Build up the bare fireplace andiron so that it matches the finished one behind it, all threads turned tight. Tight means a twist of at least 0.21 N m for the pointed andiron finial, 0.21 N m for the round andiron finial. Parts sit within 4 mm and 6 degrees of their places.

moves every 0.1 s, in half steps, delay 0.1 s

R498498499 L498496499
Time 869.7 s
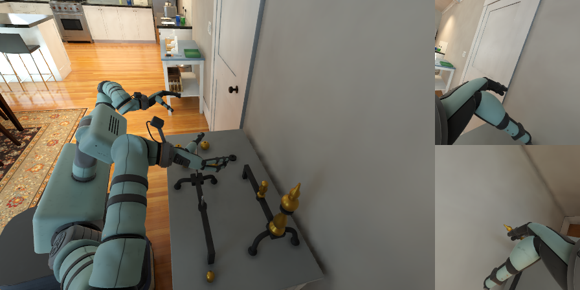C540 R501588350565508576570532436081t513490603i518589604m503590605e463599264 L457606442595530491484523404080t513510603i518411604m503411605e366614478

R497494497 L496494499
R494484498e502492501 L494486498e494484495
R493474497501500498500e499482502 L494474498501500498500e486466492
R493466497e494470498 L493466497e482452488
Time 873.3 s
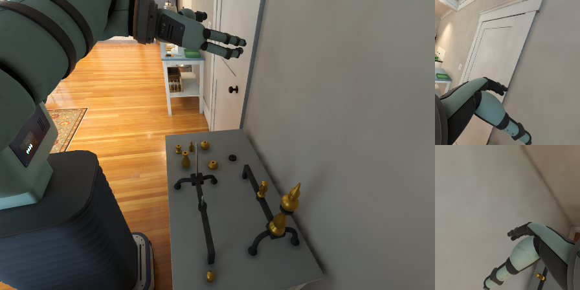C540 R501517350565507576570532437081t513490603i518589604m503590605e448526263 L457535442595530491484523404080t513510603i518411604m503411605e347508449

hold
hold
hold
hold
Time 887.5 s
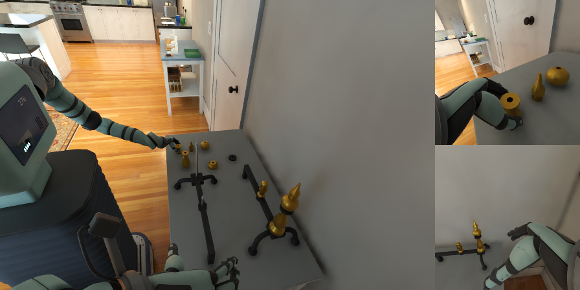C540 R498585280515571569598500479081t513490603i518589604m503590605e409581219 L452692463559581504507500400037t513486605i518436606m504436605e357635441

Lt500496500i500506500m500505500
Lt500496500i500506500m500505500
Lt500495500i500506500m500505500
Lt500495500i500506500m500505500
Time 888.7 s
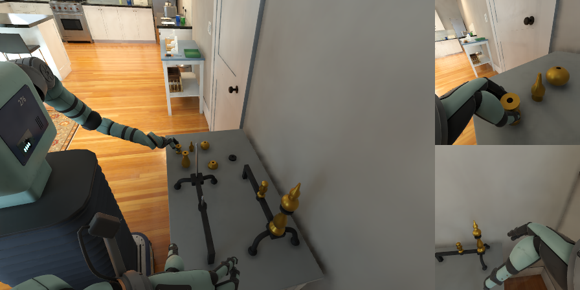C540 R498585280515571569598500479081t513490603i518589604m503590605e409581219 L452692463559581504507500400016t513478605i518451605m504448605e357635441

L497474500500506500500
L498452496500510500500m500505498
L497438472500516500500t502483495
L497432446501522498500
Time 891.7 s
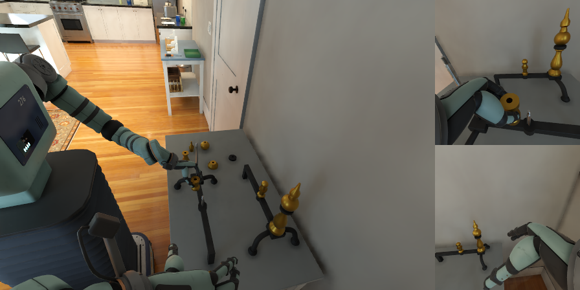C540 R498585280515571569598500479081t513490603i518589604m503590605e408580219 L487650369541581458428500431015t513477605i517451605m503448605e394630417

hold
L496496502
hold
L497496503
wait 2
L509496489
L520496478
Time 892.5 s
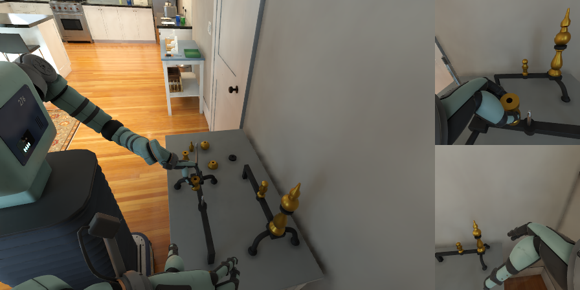C540 R498585280515571569598500479081t513490603i518589604m503590605e408580219 L488650368541581458428500431015t513477605i517451605m503448605e395629416

L526496475
L524496476499500502500
L519500482
L510504490
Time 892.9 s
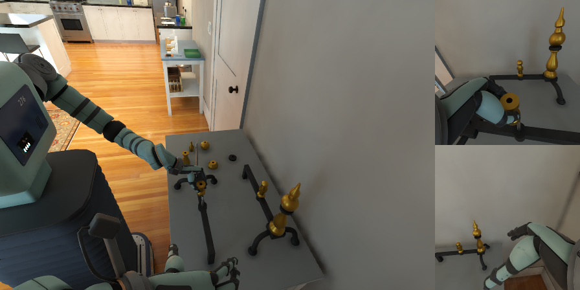C540 R498585279515571569598500479081t513490603i518589604m503590605e408580219 L494651363540581457428499431015t513477605i517451605m503448605e400626411

L503506497500500500500
L497506500
L497506500
L497508500
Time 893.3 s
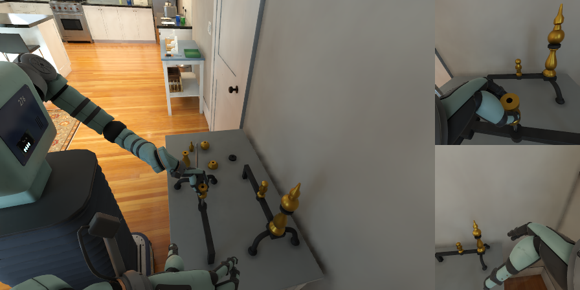C540 R498585280515571569598500479081t513490603i518589604m503590605e408580219 L494653362540581458428499431015t513477605i517451605m503448605e400626410

L497508500
L499508502
hold
L496498502
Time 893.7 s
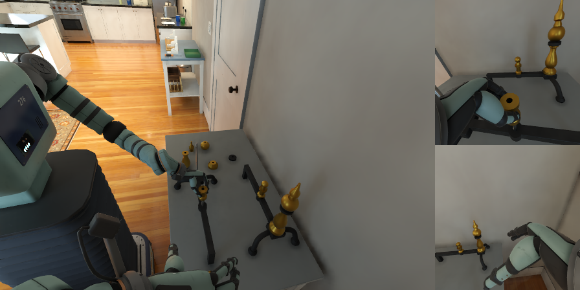C540 R498585279515571569598500479081t513490603i518589604m503590605e408580219 L495656362540581457428499431015t513477605i517451605m503448605e400626410

hold
hold
L499506502e505496504
L499516502
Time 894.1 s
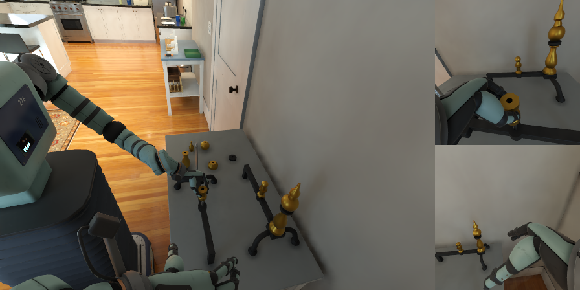C540 R498585279515571569598500479081t513490603i518589604m503590605e408580219 L494657362540581457428499431015t513477605i517451605m503448605e400626410

L499524502
L499530502
L497534503
L496534502
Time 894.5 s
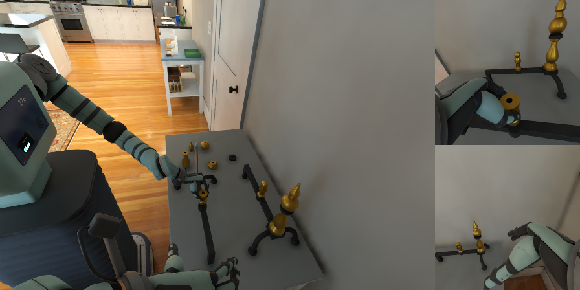C540 R498585279515571569598500479081t513490603i518589604m503590605e408580219 L495664362540581457428499431015t513478605i517451605m503449605e400626409

L496530502
L497522503
L497510503
hold
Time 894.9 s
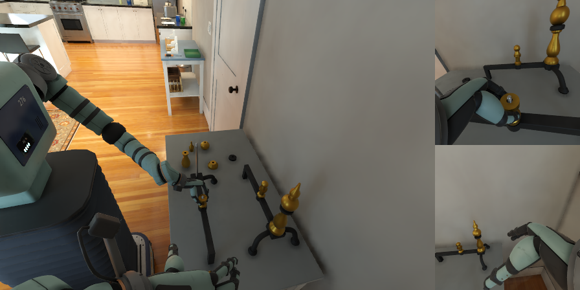C540 R498585279515571569598500479081t513490603i518589604m503590605e408580219 L495669362540581457428499431015t513478605i517451605m503449605e400626408

hold
hold
R499518507494496501500t500502501i500498501m500497500 Lt501487496i500507498m500503499
R502542517489492501500t500508501i500492501m500492500 L497498503500502500500t500495499i500502499m500501499
R504566524483490499500t500511501i500489501m500488500 Lt500501500i500499500m500499500
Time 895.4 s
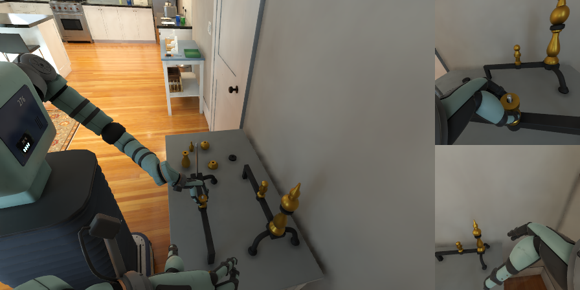C540 R498588280513573567598500481081t513491604i518588605m503588605e409581219 L494669362540581457428499431016t513478605i518450605m503449605e400626408

R505584529478488498500t500513500i500488500m500488500 L495496506500502500500t500501500i500499500m500498500
R505594532474486500500t500512500i500489500m500488500e523534516 L483492517t500501500i500498500e491506524
R505598532473486499500t500505500i500499500m500496500 L469486532t499501500i500498500m500497500e477514541
R505600535473486499500t500509500i500494500m500496500 L452480546t499504500i500493500m500494501e459522551
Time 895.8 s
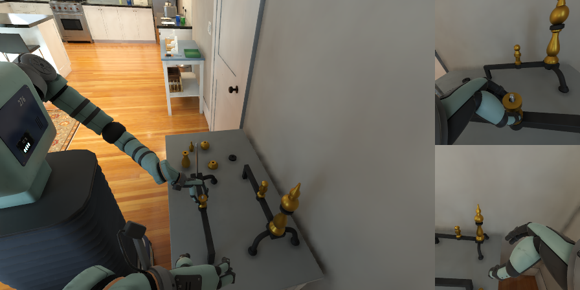C540 R500608286508583555600497491054t513506604i518573606m503573605e414588223 L492669365540581457427500431020t514480605i518448605m503447604e397628414

R505598535473486499500t500503500i500498500 L436478557t499509500i500486500m500489501e442526559
R505598532473486499500t500503500i500496500m500495500 L425478558498500499500t500514500i500483500m500485501e431526560
R505600532473486499500t500505500i500497500m500498500 L418478557497498497500t500516499i500482499m500484500e424524556
R505600532473486499500t501517497i500489499m500495499 L414480556497496497500t500516500i500483500m500482500e420518554
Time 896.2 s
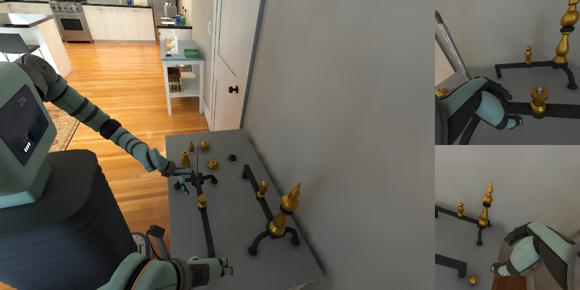C540 R502629292504592540600496501047t513510605i518570606m504570605e419596228 L480665375540581457427500432040t513488605i518435606m503436606e386633424

R505600532473486499500t500501500i500499500m500499500 L415482557497496497500t500510500e419512553
R506600533473486499500t500495500 L421480562498496496500e420504554
R506600533474486500500i500504500 L428478570e424492556
R505596532474486500500 L439478579498496499500e430480562
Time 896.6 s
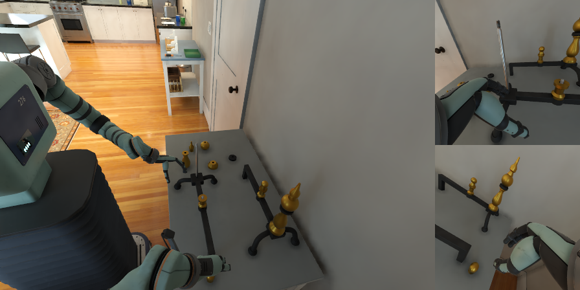C540 R503652298501598520599496513039t513516604i518566606m504568605e424609238 L463661388543579457429500429072t513503605i518419606m503419606e368635436

R503588528476486498500 L448476587497496497500e436470567
R502568523481490498500 L460476591497496497500e442460569
R502546517487494500500 L469476593498496499500e450452565
R499522507 L477476589500496497500e458448561
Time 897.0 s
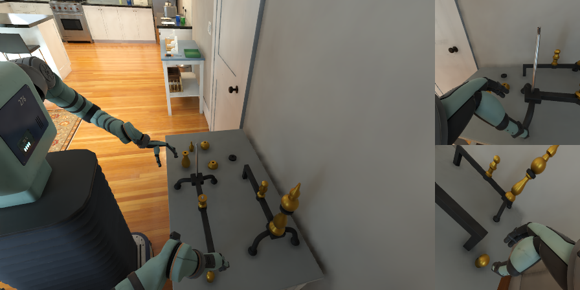C540 R505672304500600503597499523044t513511604i518568605m504568605e427617248 L451656406546578457431500428072t513503605i518418606m503418606e354629450

R499504502498500499500 L483478581
L490482564498498499500
L495486545
L497490523
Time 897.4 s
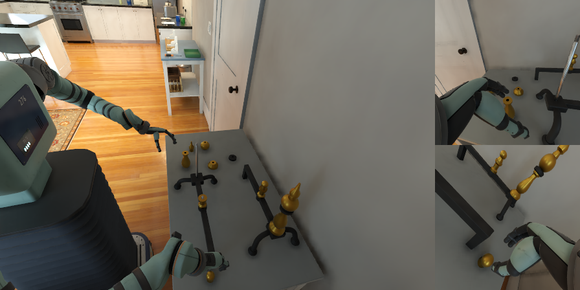C540 R505675305500600500597500524044t513511604i518568605m504568605e428618250 L448652424547577457432500426072t513503605i518418606m503418606e346618462

hold
hold
hold
hold
hold
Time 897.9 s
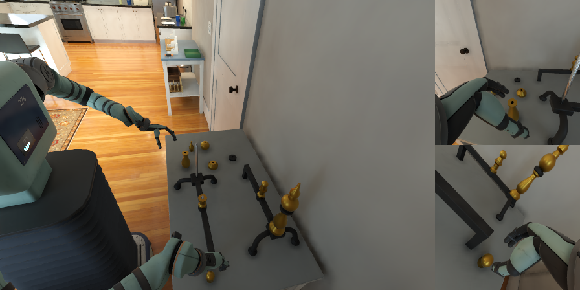C540 R505675305500600500597500524044t513511604i518568605m504568605e428618250 L448651427548577457433500426072t513503605i518418606m503418606e345616463

R500498497 L498498499
hold
L498498499
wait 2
R497516500
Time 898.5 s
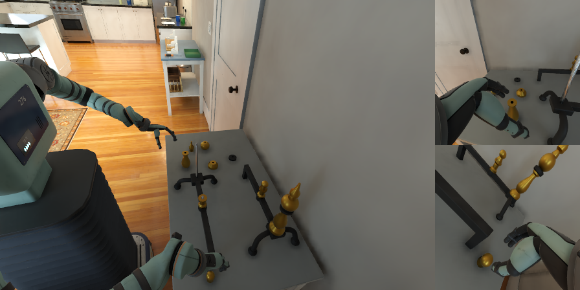C540 R505675305500600500597500524044t513511604i518568605m504568605e428618250 L448651427548577457433500426072t513503605i518418606m503418606e345617463

R497538500
R498550499
R498554499
R498548499
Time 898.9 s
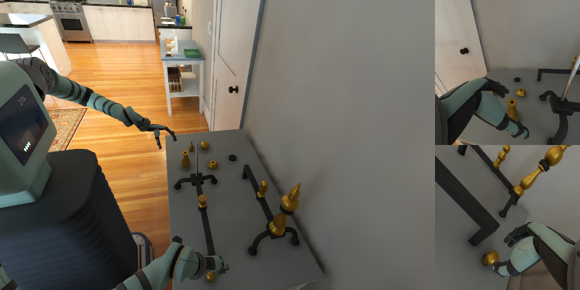C540 R505684305500600500597500524044t513511604i518568605m504568605e427622254 L448651427548577457433500426072t513503605i518418606m503418606e345617463

R497538500
R498520499
R498504499
hold
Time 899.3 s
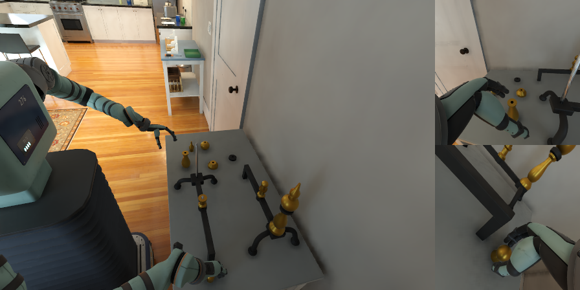C540 R505691305500600500597500524044t513511604i518568605m504568605e426624257 L448651427548577457433500426072t513503605i518418606m503418606e345617463

hold
Rt500505500i500495500m500495500
hold
Rt500505500i500495500m500495500
Rt500504500i500495500m500495500
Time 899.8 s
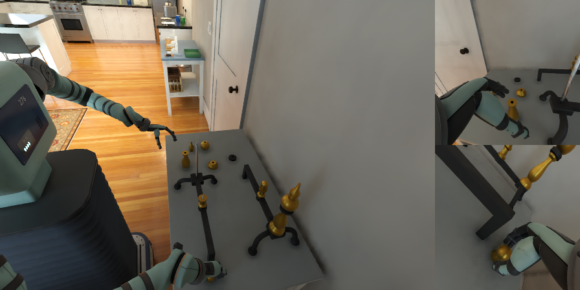C540 R505691305500600500597500524036t513515604i518563605m504564605e426624257 L448651427548577457433500426072t513503605i518418606m503418606e345617463

Rt500504500i500495500m500495500
Ri500495500m500495500
Rt500504500i500495500m500495500
Ri500495500m500495500
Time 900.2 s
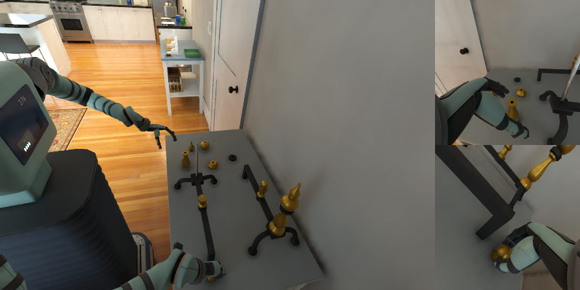C540 R505691305500600500597500524027t513518604i518558605m504558605e426624257 L448651427548577457433500426072t513503605i518418606m503418606e345617463

Rt500499500i500495500m500495500
Rt500501500i500499500m500499500
Rt500506499i500497499m500499499
Rt501512498i500495498m500499499
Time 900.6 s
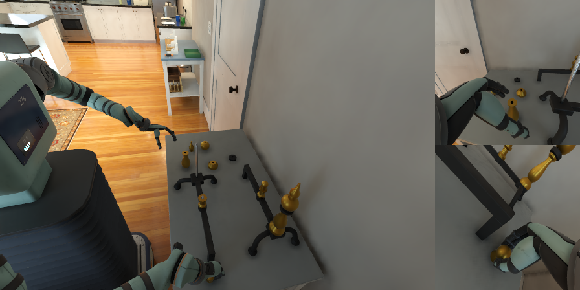C540 R505691305500600500597500524024t513519605i518555606m504555605e426624257 L448651427548577457433500426072t513503605i518418606m503418606e345617463

Rt501514497i500493498m500497499
hold
R490488497500496500500i499491498m500495498
R477472494500488500500
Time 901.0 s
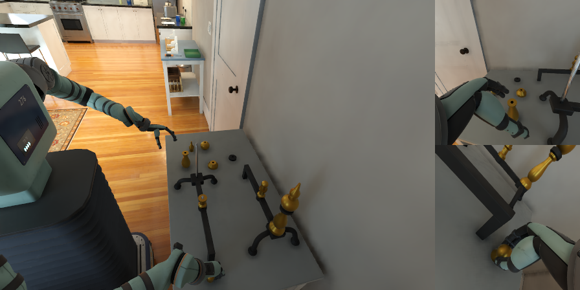C540 R505691304500600500597500526021t513521604i518555605m503555605e426623256 L448651427548577457433500426072t513503605i518418606m503418606e345617463

R458454489500480500500
R440436485500474500500t501512497
R437424493500468500500
R448418510500464500500
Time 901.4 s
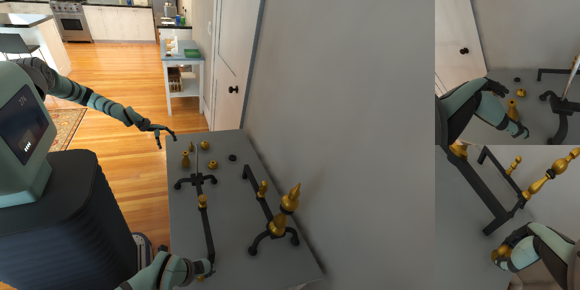C540 R494678302501600500590499543020t513521604i517554606m503554605e422615242 L448651427548577457433500426072t513503605i518418606m503418606e345617463

R472420534502462501500 L500498500
R499422561500464503500
R515426577500464503500
R520432580502462501500
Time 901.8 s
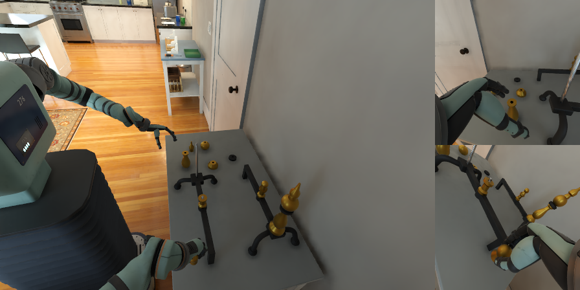C540 R492662314500600500575500566020t513521604i517554606m503554605e430606241 L448651427548577457433500426072t513503605i518418606m503418606e345617463

R520440583502462501500
R522450587500462500500
R524460594501462498500
R525470600501464498500
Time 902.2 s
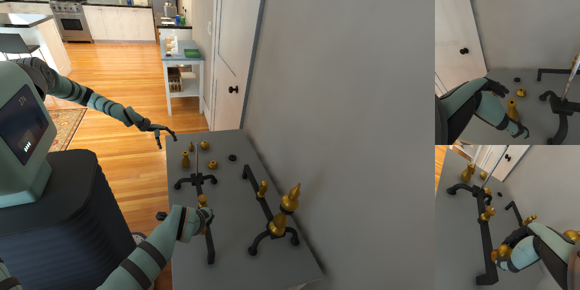C540 R496653330500600499556501583020t513521604i517554606m503554605e441603249 L448651427548577457433500426072t513503605i518418606m503418606e345617463

R524478601500466500500
R523486598500470500500
R520492583501476498500
R513496560501482498500
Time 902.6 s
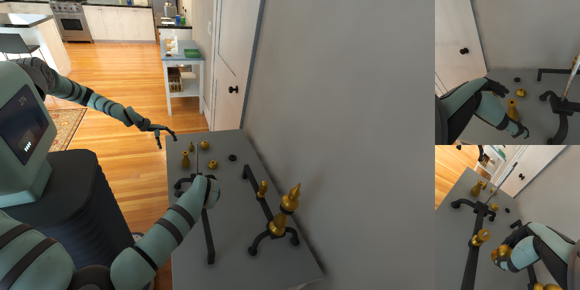C540 R503650354500600500532500595020t513521604i517554606m503554605e453602273 L448651427548577457433500426072t513503605i518418606m503418606e345617463

R507496536501488498500
hold
hold
hold
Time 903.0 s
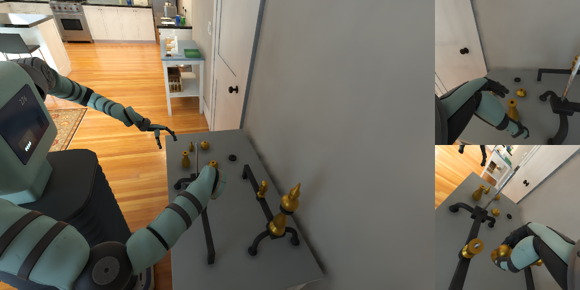C540 R504650359500600500527500596020t513521604i517554606m503554605e455602279 L448651427548577457433500426072t513503605i518418606m503418606e345617463

hold
Rt500512497i500491497m500496499
hold
hold
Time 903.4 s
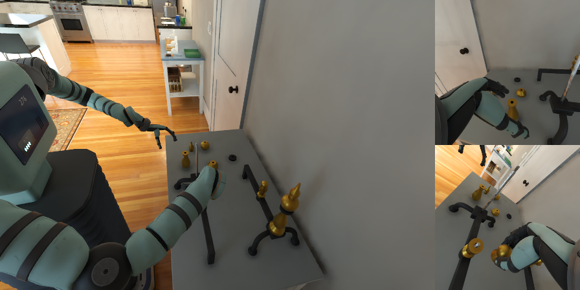C540 R504650359500600500527500596020t513521604i518554605m503554605e455602278 L448651427548577457433500426072t513503605i518418606m503418606e345617463

R482496503
R465496508502500501500
R461496510
R462498508
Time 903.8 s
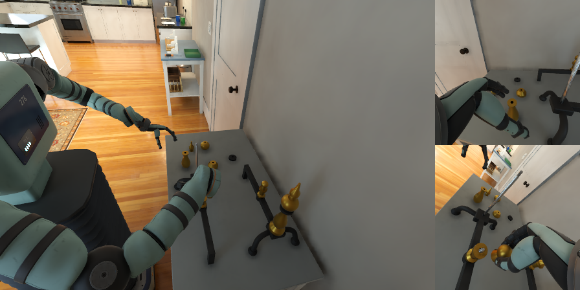C540 R499650360500600501527499596020t512521604i518554605m503554605e454603277 L448651427548577457433500426072t513503605i518418606m503418606e345617463

R469504506
R479510504500500503500
R490510502
R497508500
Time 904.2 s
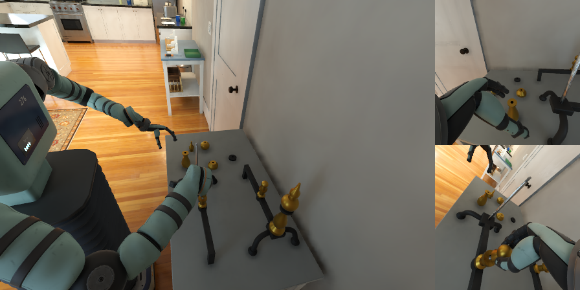C540 R494652362499600501527500596020t512521604i518554605m503554605e453605276 L448651427548577457433500426072t513503605i518418606m503418606e345617463

R498508499
R498506499
R498506499
R497508497
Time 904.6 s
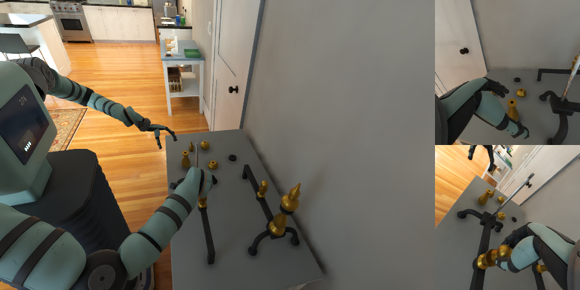C540 R494655362498600501527500596020t512521604i518554605m503554605e452606277 L448651427548577457433500426072t513503605i518418606m503418606e345617463

hold
R498498499
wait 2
R498500499
R498502499500502500500
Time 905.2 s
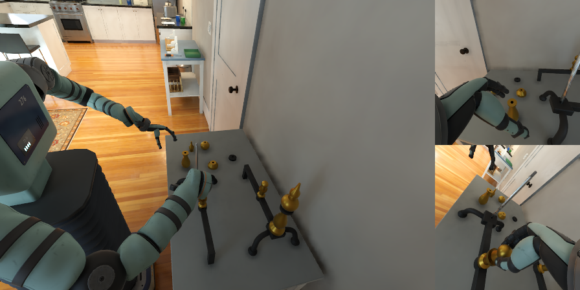C540 R494656362498600501527500596020t513521604i518554605m503554605e452607277 L448651427548577457433500426072t513503605i518418606m503418606e345617463

R497502500498508499500
R497500500498516496500
R497498500500536497500
R497498500500556500500
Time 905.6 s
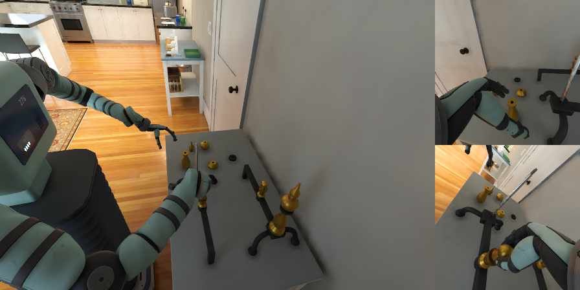C540 R494656362500600500533500594018t512522604i518553605m503553605e451607276 L448651427548577457433500426072t513503605i518418606m503418606e345617463

R497498500499574502500t503512497i499493498
R497498500500588500500e476542527
R497498500498594499500
R497498500498594499500
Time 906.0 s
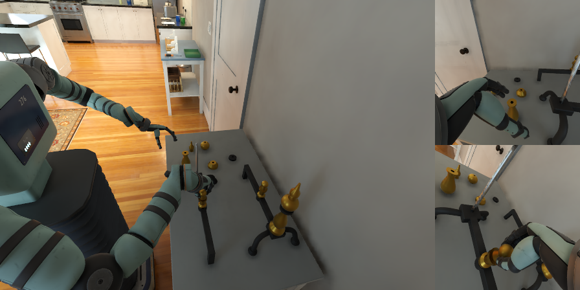C540 R494656362499600500577501564018t511523604i518553605m503553605e448613278 L448651427548577457433500426072t513503605i518418606m503418606e345617463

R497496500498594499500t504510498m501496499
R498496499498594499500
R497496500498594499500
R497496500498594499500
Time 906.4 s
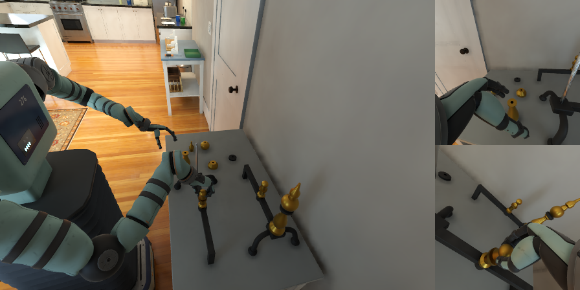C540 R494656362499600501599501490018t513523604i518553605m504553605e439624299 L448651427548577457433500426072t513503605i518418606m503418606e345617463

R497496500498594499500
R497496500497594500500e476480609
R497498500499592502500e501456591
R497498500497586500500e515444574
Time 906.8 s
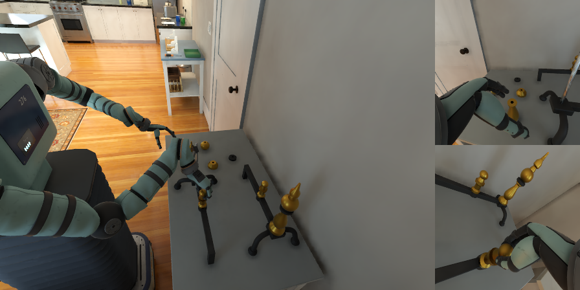C540 R494656362500600501568501427017t513523604i518553605m504554605e434621321 L448651427548577457433500426072t513503605i518418606m503418606e345617463

R496496499497554500500
hold
hold
hold
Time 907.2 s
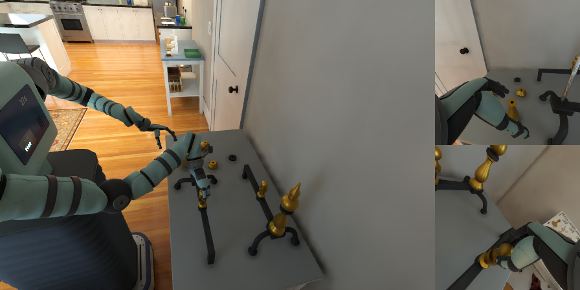C540 R494656362500600500541500409017t513524604i518554605m504554605e435616327 L448651427548577457433500426072t513503605i518418606m503418606e345617463

Rt501505499i500496499m500498499
R496496502502496501500t499500500i500499500m499500500e509496492
R496498502502494501500t500499500i500501500m500501500e511496486
R496496499502490501500t500498500i500501500m500501500
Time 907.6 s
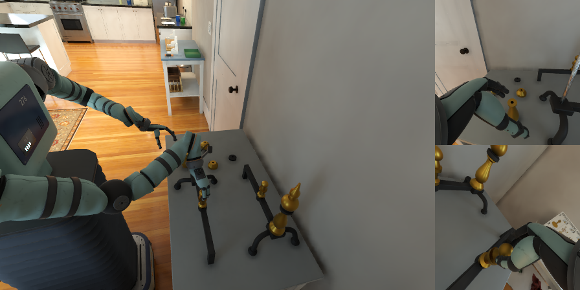C540 R494656362500600500543500410019t513523604i518555606m503555606e436616326 L448651427548577457433500426072t513503605i518418606m503418606e345617463

R497494497502480501500t500497500i500501500m501502500
R498490499500472500500t500497500i500501499m500502499
R498486499500466500500t500492500i499508499m500510499
R498486499500458500500i499509499m500510499
